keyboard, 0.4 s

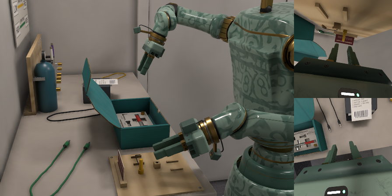R -12 338 1244, -41 91 -11, -23 1 97, 40. L 38 411 732, -92 39 -5, 5 -1 -100, 28. Base. Camera 483, 1 34 94, 100 -2 0

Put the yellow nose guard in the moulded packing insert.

L> a2 f5 w1 i1 q1 j1
